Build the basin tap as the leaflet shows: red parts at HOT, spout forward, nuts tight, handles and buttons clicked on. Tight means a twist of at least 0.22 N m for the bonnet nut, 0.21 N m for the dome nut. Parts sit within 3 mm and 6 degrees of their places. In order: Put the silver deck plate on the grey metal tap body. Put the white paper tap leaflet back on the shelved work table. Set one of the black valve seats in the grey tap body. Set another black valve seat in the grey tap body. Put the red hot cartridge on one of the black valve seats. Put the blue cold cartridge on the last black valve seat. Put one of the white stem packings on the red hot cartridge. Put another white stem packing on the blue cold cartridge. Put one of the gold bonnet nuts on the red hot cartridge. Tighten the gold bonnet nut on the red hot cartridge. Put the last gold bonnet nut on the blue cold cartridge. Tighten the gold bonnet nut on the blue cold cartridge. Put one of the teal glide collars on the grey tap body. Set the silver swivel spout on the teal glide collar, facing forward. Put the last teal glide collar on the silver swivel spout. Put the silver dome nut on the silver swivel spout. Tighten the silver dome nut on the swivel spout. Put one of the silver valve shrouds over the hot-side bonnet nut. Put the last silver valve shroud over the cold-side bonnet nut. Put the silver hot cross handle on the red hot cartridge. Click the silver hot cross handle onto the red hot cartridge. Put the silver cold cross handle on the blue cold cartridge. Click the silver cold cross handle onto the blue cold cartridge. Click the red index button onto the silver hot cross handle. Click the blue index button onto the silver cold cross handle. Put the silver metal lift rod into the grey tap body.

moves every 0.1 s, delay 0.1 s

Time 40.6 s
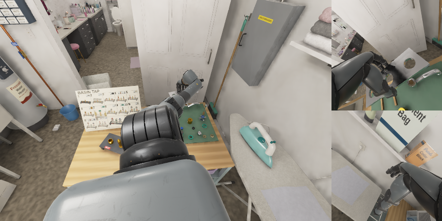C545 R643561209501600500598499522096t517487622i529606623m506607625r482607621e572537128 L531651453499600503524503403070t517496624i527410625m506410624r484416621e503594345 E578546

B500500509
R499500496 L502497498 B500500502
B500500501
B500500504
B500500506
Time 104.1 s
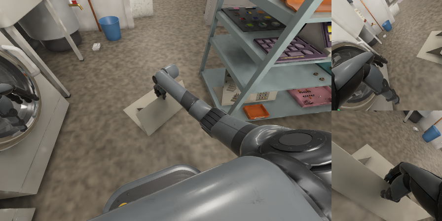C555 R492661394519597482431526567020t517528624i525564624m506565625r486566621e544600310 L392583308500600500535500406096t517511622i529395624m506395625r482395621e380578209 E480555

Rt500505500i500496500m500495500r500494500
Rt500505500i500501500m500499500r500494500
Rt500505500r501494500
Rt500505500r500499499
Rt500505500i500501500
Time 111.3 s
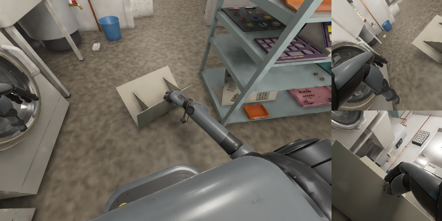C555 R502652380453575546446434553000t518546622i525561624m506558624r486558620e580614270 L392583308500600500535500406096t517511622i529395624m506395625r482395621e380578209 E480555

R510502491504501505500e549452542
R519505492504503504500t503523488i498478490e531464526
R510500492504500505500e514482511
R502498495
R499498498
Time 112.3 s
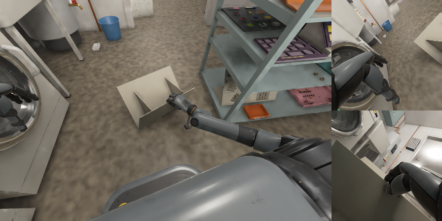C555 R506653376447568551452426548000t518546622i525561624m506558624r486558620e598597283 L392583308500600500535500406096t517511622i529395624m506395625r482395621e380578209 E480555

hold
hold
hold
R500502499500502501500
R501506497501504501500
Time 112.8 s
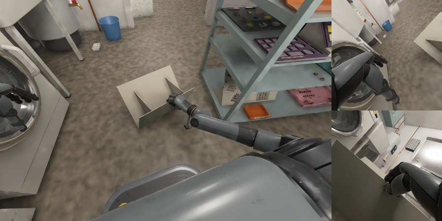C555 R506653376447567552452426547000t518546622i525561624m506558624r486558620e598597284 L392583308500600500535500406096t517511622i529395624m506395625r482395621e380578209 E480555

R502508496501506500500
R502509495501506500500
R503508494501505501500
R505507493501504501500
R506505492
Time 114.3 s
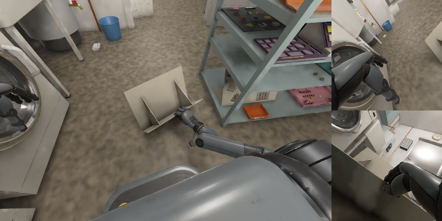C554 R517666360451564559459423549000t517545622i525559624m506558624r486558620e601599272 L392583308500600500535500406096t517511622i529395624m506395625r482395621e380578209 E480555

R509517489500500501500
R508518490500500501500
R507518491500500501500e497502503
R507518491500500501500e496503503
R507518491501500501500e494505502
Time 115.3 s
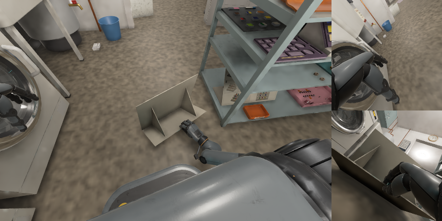C555 R525684350449560561462420547000t516543623i524556623m506557623r487556619e596603272 L392583308500600500535500406096t517511622i529395624m506395625r482395621e380578209 E480555

R503514497
R502509498
hold
R500500500499500499500
hold
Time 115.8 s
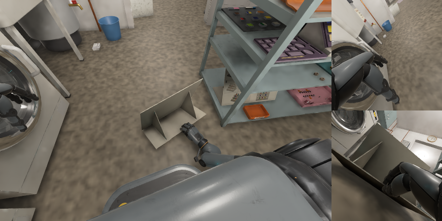C555 R526689349449559562462420546000t517542623i524556623m506557623r487556620e592606273 L392583308500600500535500406096t517511622i529395624m506395625r482395621e380578209 E480555

hold
hold
Rt506530485i499485493
R500501500
R501502500
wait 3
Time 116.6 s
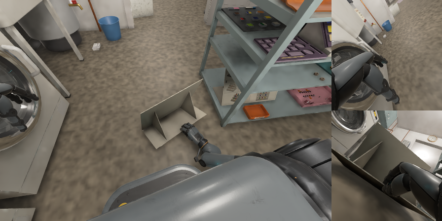C555 R526689349449560562462420546000t517542623i524556623m506557623r487556620e592606273 L392583308500600500535500406096t517511622i529395624m506395625r482395621e380578209 E480555

R500500501e499502495
Re495507484
R499500500e491510477
Re488511475
R500500500500500500500e485512476
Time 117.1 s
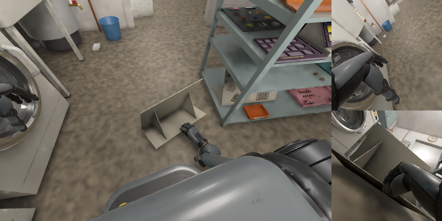C555 R526689349449560562462420546000t517542623i524556623m506557623r487556620e590609267 L392583308500600500535500406096t517511622i529395624m506395625r482395621e380578209 E480555

Re484511478
R500500500e482510480
Re481509483
R500500501t506530484e479509485
Re479508487
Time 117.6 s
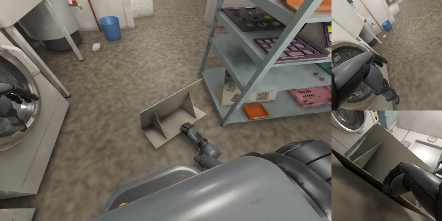C555 R526689349449560562462420546000t517542623i524556623m506557623r487556620e581615256 L392583308500600500535500406096t517511622i529395624m506395625r482395621e380578209 E480555

Re478507489
Rt505525488i499488494m500493497e479506491
Rt502510496i500495498m500497499
Rt500499500i500501500m500501500r500501500
Rt500499500i500501500
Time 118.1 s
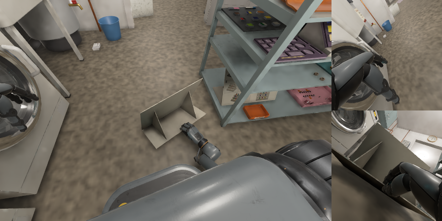C555 R527690349449560562462420546000t517541623i524556623m506557623r487556620e571618251 L392583308500600500535500406096t517511622i529395624m506395625r482395621e380578209 E480555

Rt500499500i500502500m500503500r500503500
Rt500499499i500502500m500503500r500503500
Rt500495500i501506501m500506501r499506500
Rt500490500i501508502r500505501
Rt500490500m500503501
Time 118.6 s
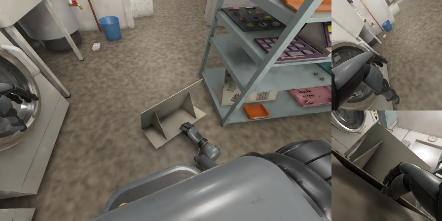C555 R526690349449560561462420547010t516535623i525561623m506562624r486561620e571618251 L392583308500600500535500406096t517511622i529395624m506395625r482395621e380578209 E480555

Rt501492499i500502501r500502501
Rt501495499i500499500
Rt501498499
Rt500501500i500499500
R501500499t500503500
R502500498t500504500
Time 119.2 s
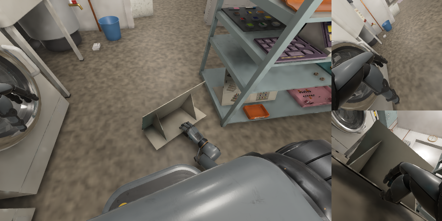C555 R526690349449560561462420547024t517524623i525564624m506564624r486564621e571618251 L392583308500600500535500406096t517511622i529395624m506395625r482395621e380578209 E480555

R504500494t500504500
R507499490t500505500
R510499487
R510499486
R511500486
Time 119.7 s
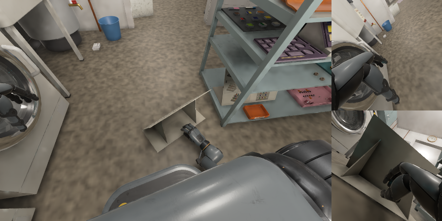C555 R529689345449560562462420547018t517529623i525564624m506564624r486564621e573617247 L392583308500600500535500406096t517511622i529395624m506395625r482395621e380578209 E480555

R511500487t499500500e502497490
R509497487
R508493488499500499500
R505481492496500497500
R502469496493500495500
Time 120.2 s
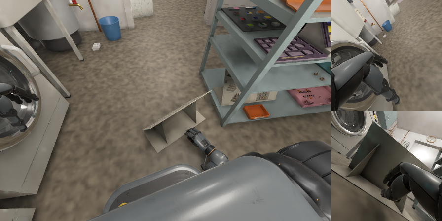C555 R535688338450561561461421547017t517530623i525564624m506564624r486564621e575615241 L392583308500600500535500406096t517511622i529395624m506395625r482395621e380578209 E480555

R500460498491500493500
R498457500491499492500
R497455500491499492500
R497455501490500492500
R498456501490500492500
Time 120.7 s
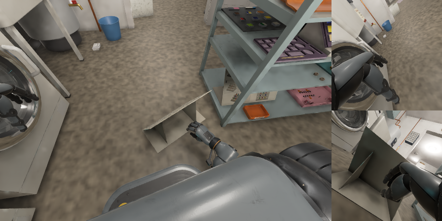C555 R535668337459576550451435559017t516530623i525564624m506564624r486564621e589603228 L392583308500600500535500406096t517511622i529395624m506395625r482395621e380578209 E480555

R498455501490500492500
R498456501490500492500
R497456502490500492500
R497457502490500492500
R497456503491500493500
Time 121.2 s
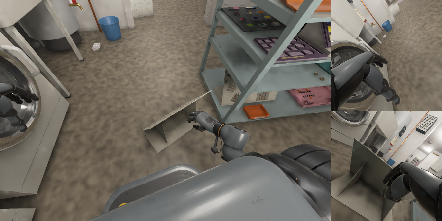C555 R535644337472590534443456569017t516530623i525564624m506564624r486564621e612583237 L392583308500600500535500406096t517511622i529395624m506395625r482395621e380578209 E480555

R498457504491500493500
R498457504491500492500
R498462504492500492500e508433542
R498470503493500494500e498432537
R497480502495499496500e494448527
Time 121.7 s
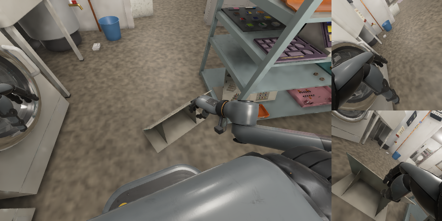C555 R534622338485597518439476575017t516530623i525564624m506564624r486564621e624550261 L392583308500600500535500406096t517511622i529395624m506395625r482395621e380578209 E480555

R496492500e495476514
R499497501e499495503
hold
hold
hold
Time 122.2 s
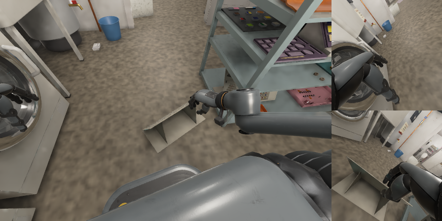C555 R533616339488598514437482576017t516530623i525564624m506564624r486564621e622536268 L392583308500600500535500406096t517511622i529395624m506395625r482395621e380578209 E480555

R501500501
R502500503501500498500
R504501505502499496500e500503501
R506501507504498495500e500505500
R507500510505497493500e501505501
R509500512505496491500e501505502
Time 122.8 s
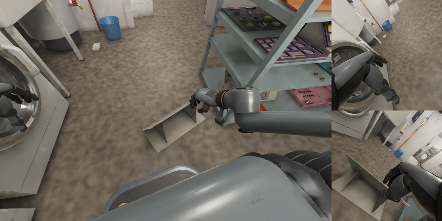C555 R535616341493598517435482574017t516530623i525564624m506564624r486564621e622537268 L392583308500600500535500406096t517511622i529395624m506395625r482395621e380578209 E480555

R510501513505495489500e500509503
R511501513506494487500e501508503
R512500513506493486500e500510503
R513501514505492484500e500509506
R513501514504490483500e499511507
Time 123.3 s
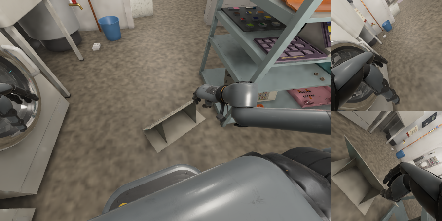C555 R541617348511596527425490566017t516530623i525564624m506564624r486564621e622541270 L392583308500600500535500406096t517511622i529395624m506395625r482395621e380578209 E480555

R512501512503488482500e498512508
R511501510502486480500e498512510
R510500509500484479500e499512512
R508500508499482480500e497511513
R506500506498479480500e496509513
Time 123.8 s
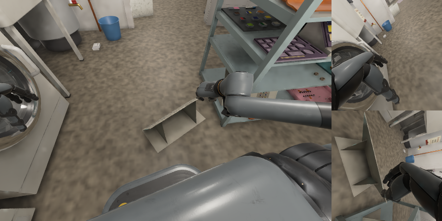C555 R548617355536586537413517546017t516530623i525564624m506564624r486564621e621547275 L392582308500600500535500406096t517511622i529395624m506395625r482395621e380578209 E480555

R504499504496476480500e495509516
R501498503495474480500e495512515
R498497502494471481500e494509517
R495496500493469482500e493508518
R492495499492467483500e492505520
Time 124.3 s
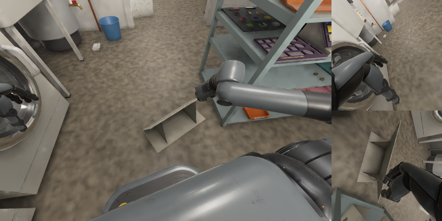C555 R550616357545573551414551503017t516530623i525564624m506564624r486564621e618553283 L392583308500600500535500406096t517511622i529395624m506395625r482395621e380578209 E480555

R490494498491466485500e491506520
R489493497491465487500e491503519
R487492495490463488500e492501518
R487492494490463489500
R486491494490464491500
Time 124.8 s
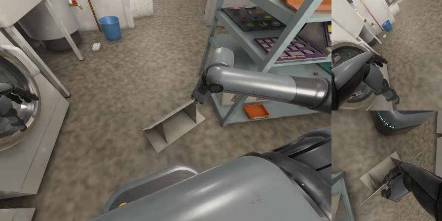C555 R543612356527572564449567446017t516530623i525564624m506564624r486564621e614555293 L392582308500600500535500406096t517511622i529395624m506395625r482395621e380578209 E480555

R486491493491465493500
R486490493491466494500e492496515
R487490492491468495500e491495515
R489490492491470496500e490497514
R490491492492473497500e493496511
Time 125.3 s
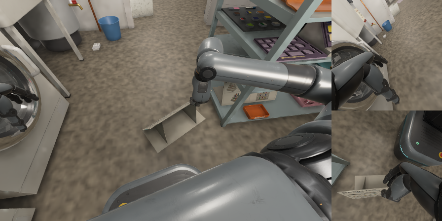C555 R535608352496581559505559419017t516530623i525564624m506564624r486564621e609554302 L392583308500600500535500406096t517511622i529395624m506395625r482395621e380578209 E480555

R491492492493476497500e492496511
R493492493493479497500e493495510
R494493494494482498500e494497508
R495495495495486499500e497499505
R497497496497490500500e497499503
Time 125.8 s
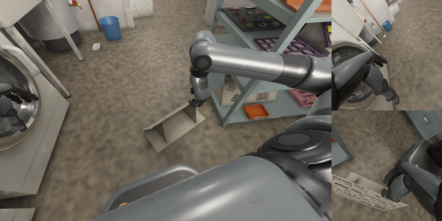C555 R530604347479588542543547423017t516530623i525564624m506564624r486564621e605552307 L392583308500600500535500406096t517511622i529395624m506395625r482395621e380578209 E480555

R498498497498494500500e498499502
hold
R500499500
R500499500500500500500
hold
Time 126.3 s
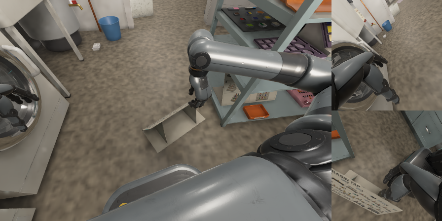C555 R529603345475590536551544426017t516530623i525564624m506564624r486564621e604552308 L392583308500600500535500406096t517511622i529395624m506395625r482395621e380578209 E480555

Rt500498500i500501500m500501500r500502500
R500504501t500493500i501507500m500507500r499507500
R499509503t500490500i501510500m500510500r499510500
R498518506499499499500
R497527508
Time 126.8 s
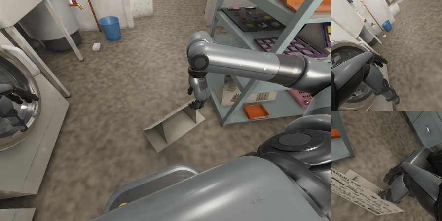C555 R528606346475590536551544426032t516523623i526571624m506571624r485571621e604553308 L392583308500600500535500406096t517511622i529395624m506395625r482395621e380578209 E480555

R497532509499499499500
R497532509
R496532509499499499500
R496531509
R496526508500499499500
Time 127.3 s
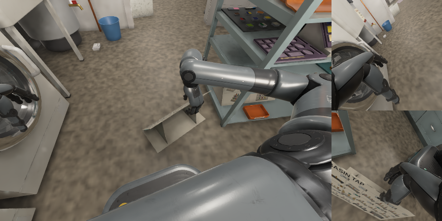C555 R526623351476591533554541426038t516520623i526574624m506574624r485574621e599563311 L392583308500600500535500406096t517511622i529395624m506395625r482395621e380578209 E480555

R496521507
R495517508
R495517508
R495517507
R494516508
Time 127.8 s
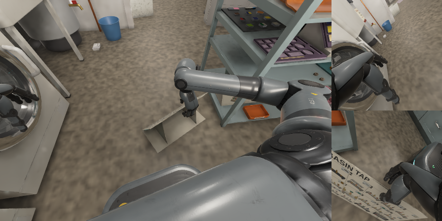C555 R524634356477592532555540426038t516520623i526574624m506574624r485574621e594570313 L392583308500600500535500406096t517511622i529395624m506395625r482395621e380578209 E480555

R494515507
R496512506
R498508504
hold
hold
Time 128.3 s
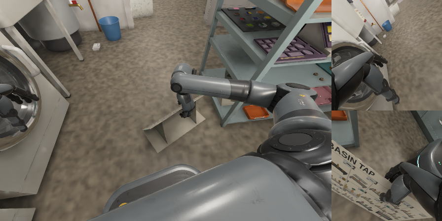C555 R522641359477592533555540426038t516520623i526574624m506574624r485574621e590574315 L392583308500600500535500406096t517511622i529395624m506395625r482395621e380578209 E480555

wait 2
Rt501503500i500497500m500497500r500497500
Rt501505500i500496500m500495500r500496500
Ri500496500r500496500
Rt500504500i500496500m500495500r500496500
Rt500503500i500496500m500495500r500496500
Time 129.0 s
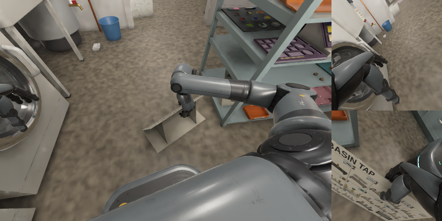C555 R522640359477592533555540426030t517524623i526571624m506570624r485571621e590574315 L392583308500600500535500406096t517511622i529395624m506395625r482395621e380578209 E480555

Rt500503500i500496500m500495500r500496500
Rt500503500i500496500m500495500r500496500
Rt500503500i500496500m500495500r500496500
Rt500503500i500496500m500495500r500496500
Rt500503500i500496500m500495500r500496500
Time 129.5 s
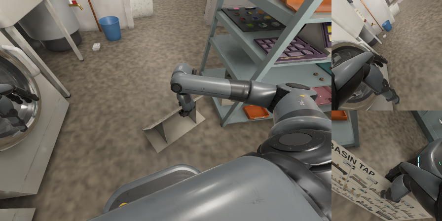C555 R522640359477592533555540426018t517528623i525564625m506562624r486564621e590574315 L392583308500600500535500406096t517511622i529395624m506395625r482395621e380578209 E480555

Rt500503500i500496500m500495500r500496500
Rt500504500i500495500m500495500r500496500
Ri500495500m500500499r500496500
Rt500504500i500495500m500501500r500496500
Rt500504500i500495500m500502500r500495500
